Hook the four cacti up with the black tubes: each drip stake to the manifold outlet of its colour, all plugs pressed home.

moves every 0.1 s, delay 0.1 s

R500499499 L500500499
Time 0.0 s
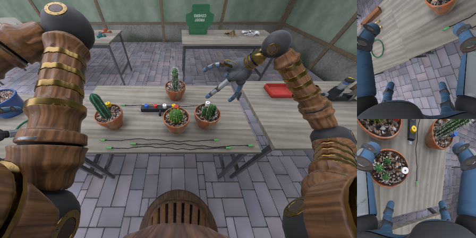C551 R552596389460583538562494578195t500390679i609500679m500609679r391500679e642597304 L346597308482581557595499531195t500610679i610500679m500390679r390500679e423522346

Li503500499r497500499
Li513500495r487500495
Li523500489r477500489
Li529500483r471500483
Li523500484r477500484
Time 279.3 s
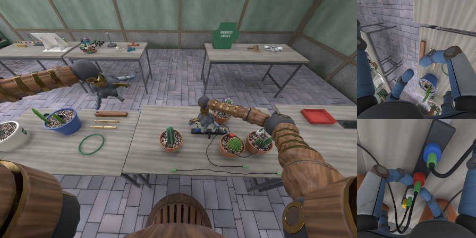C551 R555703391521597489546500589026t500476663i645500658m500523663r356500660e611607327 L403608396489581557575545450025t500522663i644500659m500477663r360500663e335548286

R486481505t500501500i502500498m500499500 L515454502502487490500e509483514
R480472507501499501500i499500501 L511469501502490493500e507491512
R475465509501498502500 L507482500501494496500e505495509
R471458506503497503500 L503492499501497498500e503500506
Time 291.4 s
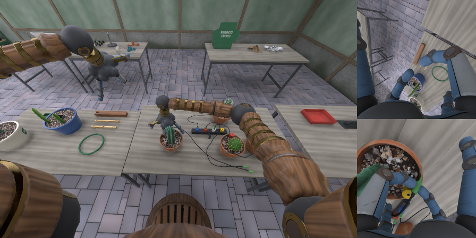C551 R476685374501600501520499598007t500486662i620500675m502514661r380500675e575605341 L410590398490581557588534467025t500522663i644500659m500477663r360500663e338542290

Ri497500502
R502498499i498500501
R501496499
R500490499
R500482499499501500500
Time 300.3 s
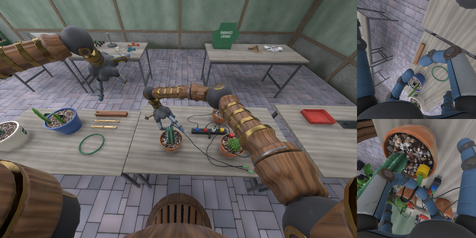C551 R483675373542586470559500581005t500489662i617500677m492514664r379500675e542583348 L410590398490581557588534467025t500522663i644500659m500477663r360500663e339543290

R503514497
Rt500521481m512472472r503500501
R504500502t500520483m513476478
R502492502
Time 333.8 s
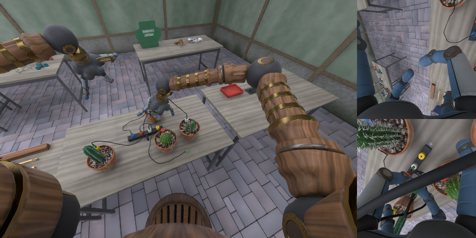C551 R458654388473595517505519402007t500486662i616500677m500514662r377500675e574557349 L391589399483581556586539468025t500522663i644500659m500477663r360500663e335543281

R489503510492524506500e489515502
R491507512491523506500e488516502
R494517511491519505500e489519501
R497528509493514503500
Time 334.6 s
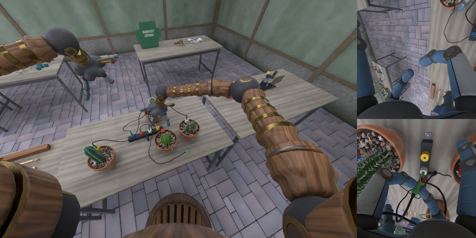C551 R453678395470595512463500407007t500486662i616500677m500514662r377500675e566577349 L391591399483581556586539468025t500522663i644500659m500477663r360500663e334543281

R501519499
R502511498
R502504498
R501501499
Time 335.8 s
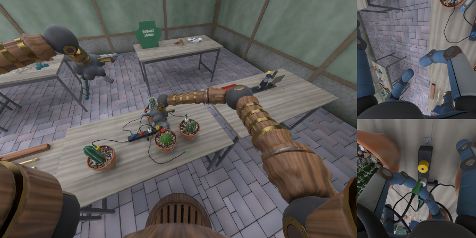C551 R453692396468594513462500407007t500486662i616500677m500514662r377500675e564586348 L391590399483581556586539468025t500522663i644500659m500477663r360500663e335543281

R501516497501500502500
R501509498
hold
R501500498
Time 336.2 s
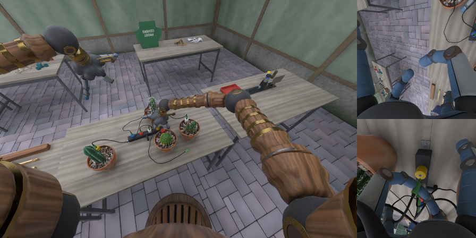C551 R453697395467593513463500407007t500486662i616500677m500514662r377500675e564589347 L391590399483581556586539468025t500522663i644500659m500477663r360500663e335543281

hold
hold
R499502501500500498500
R497504502499500497500
R497504501499500498500
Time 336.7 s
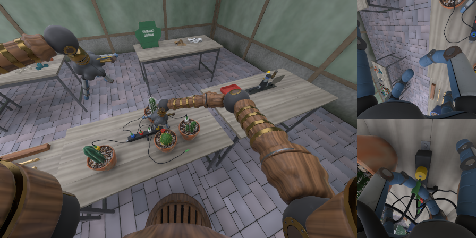C551 R452699396469594512463500407007t500486662i616500677m500514662r377500675e561589347 L391590399483581556586540468025t500522663i644500659m500477663r360500663e334543281

R499503500
R501502499
R501502498
R501502499
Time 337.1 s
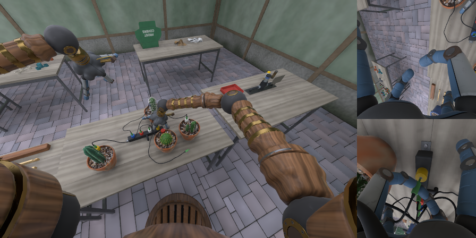C551 R452700396470594512463500407007t500486662i616500677m500514662r377500675e560590347 L391590399483581556586539468025t500522663i644500659m500477663r360500663e335543281

R501503499500500499500
R502503498499500498500
R503502497499500496500
R504501498498500495500
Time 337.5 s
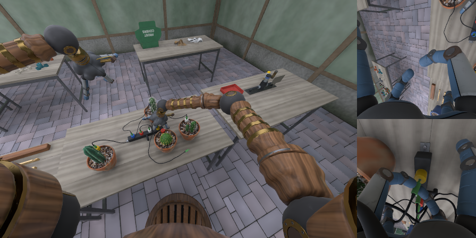C551 R452701396473596511463500407007t500486662i616500677m499514662r377500675e558591347 L391590399483581556586539468025t500522663i644500659m500477663r360500663e335543281

R504501498498500495500
R503501498499500496500
hold
hold
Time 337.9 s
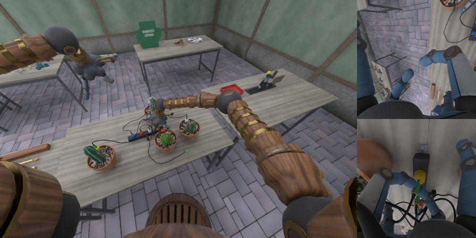C551 R453702395477597509463500407007t500486662i616500677m498514662r377500675e555590347 L391590399483581556586539469025t500522663i644500659m500477663r360500663e335543281

R505501498m502485489
R506501498
hold
hold
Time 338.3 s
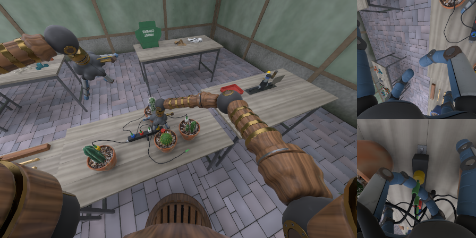C551 R453701395477597509463500407007t500486662i616500677m498514662r377500675e556590347 L391590399483581556586539468025t500522663i644500659m500477663r360500663e335543281

hold
Rt500515488i503500498m502476480r493500495
Rt500522480m502467467
Ri501500499r494500496
Rt500522480m502467466
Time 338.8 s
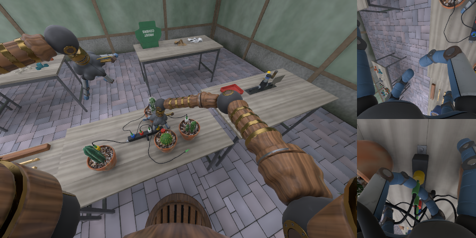C551 R453702395477597509463500407007t500487662i617500676m498514662r376500674e556590347 L391590399483581556586539468025t500522663i644500659m500477663r360500663e335543281

Ri498500501
R503502499m502466466
R503504499
R503507499
R503509499
R503508499
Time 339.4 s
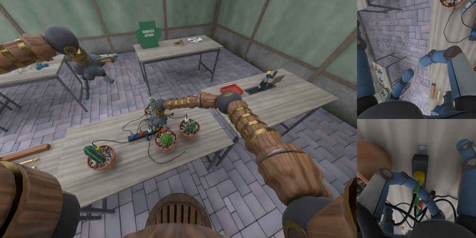C551 R453703395477597509463500407007t500487662i616500677m497514662r375500674e555591347 L391590399483581556586539469025t500522663i644500659m500477663r360500663e335543281

R504507499
hold
R504504499
R504502499e496500500
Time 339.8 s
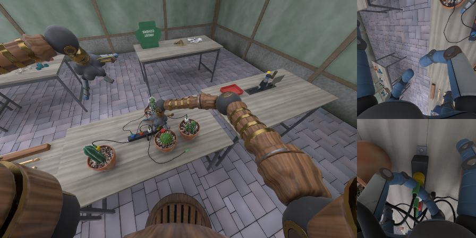C551 R453704396477597509463500407007t500487661i616500677m497514662r375500674e555592347 L391590399483581556586540469025t500522663i644500659m500477663r360500663e335543282

R504501499
hold
hold
R503504499
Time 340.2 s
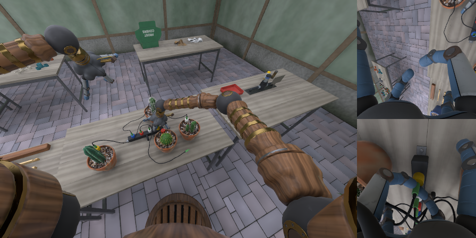C551 R453704395477597509463500407007t500487662i616500677m497514662r375500674e555591347 L392590399483581556586539468025t500522663i644500659m500477663r360500663e335543281

R503507499
R503510499
R503514499
R503516499
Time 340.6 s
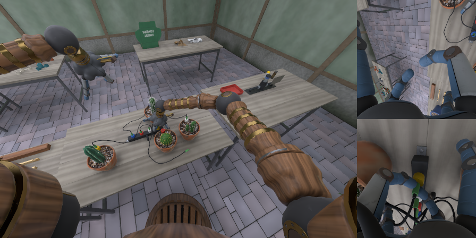C551 R453705396477597509463500407007t500487661i616500677m497514662r375500674e554592347 L391590399483581556586540469025t500522663i644500659m500477663r360500663e335543282

R503514499
hold
hold
R503510499
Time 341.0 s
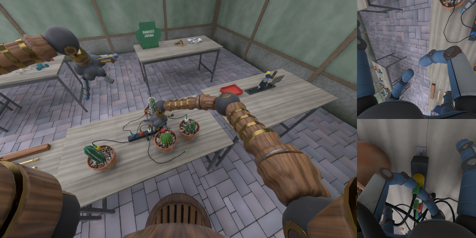C551 R453705396477597509463500407008t500487661i616500677m497514661r375500674e554593348 L391590400483581556586540469025t500522663i644500659m500477663r360500663e334543283

R504505499
R504502499
R504500499
hold
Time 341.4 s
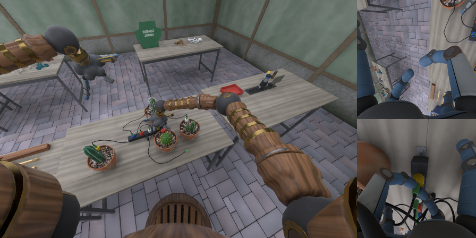C551 R453705395477597509463500407007t500487661i616500677m497514662r375500674e555592347 L391590399484581556586539468025t500522663i644500659m500477663r360500663e335543281

R503500499
hold
hold
R501499499
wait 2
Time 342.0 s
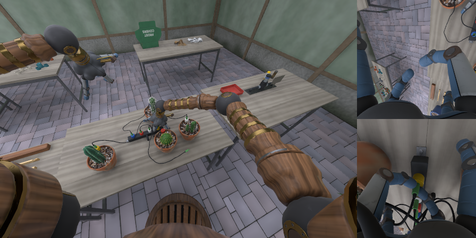C551 R453705395478597509463500407007t500487662i616500677m497514662r375500674e555592347 L391590399483581556586539468025t500522663i644500659m500477663r360500663e335543281

hold
Rt500522480r494500496
R503499499t500517484i505500498m503472473
R504500499t500505494i518500490m503488489r488500492
R505500499t500493500i522500487m503505499r482500486
Rt500491502i524500483m503509501
Rt500490503i515500489m504510502
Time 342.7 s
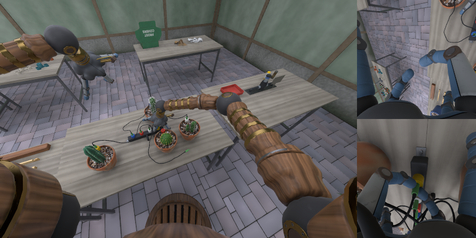C551 R454705395478597509463500407015t500482661i637500665m498517661r363500665e556592347 L392590399484581556586539469025t500522663i644500659m500477663r360500663e335543281

Rt500492502i509500493m503508502r492500493
Rt500495501m502506502
Rr493500494
Rt500501500m499500500
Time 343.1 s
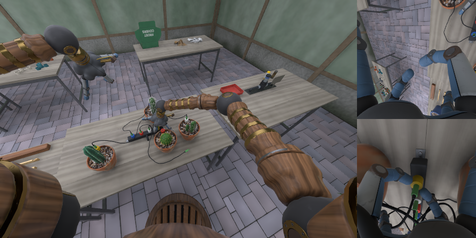C551 R454705395478597509463500407031t500474663i646500657m501525663r358500662e555592347 L391590399483581556586540468025t500522663i644500659m500477663r360500663e335543281

Rt500505497i498500502m499495497r498500498
Rt500507496i493500506m499491495r504500504
Ri490500508r509500507
R501498499i491500507
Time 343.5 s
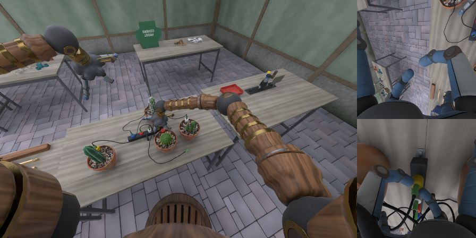C551 R454705395478597509463500407018t500480660i640500663m500518659r359500662e555592347 L391590399483581556586539468025t500522663i644500659m500477663r360500663e335543281

R502496498t500502500i492500506m500497499r509500507
R505490497i492500506m500499500r504500503
R509484496t500500501i492500505m500500501r502500501
R511477495t500499501i493500504m500501502r500499500
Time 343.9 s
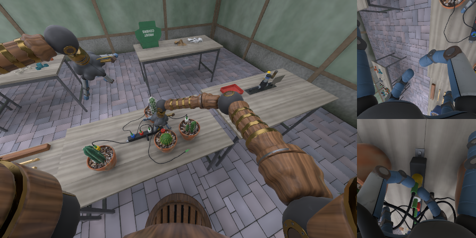C551 R456701394478597509463500407014t500482660i631500670m500516659r370500670e559590347 L391590399484581556586539468025t500522663i644500659m500477663r360500663e335543281

R512472495i498500501m500502502r497500498e513483504
R511469495t500499501i499500500m500502502r497500498e512479504
R511468496i503500498r494500496
R509469496t500496502i516500489m500505502r491500493
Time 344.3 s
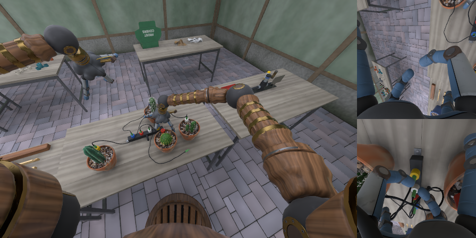C551 R460688393478597510463501407017t500481661i627500671m500518661r367500668e566581349 L391590399483581556586539468025t500522663i644500659m500477663r360500663e335543281

R509470496t500496502m500504502
R510470496t500496502i514500489r494500495e510484501
R510468496r495500496e510480501
R509469496i505500496r495500496
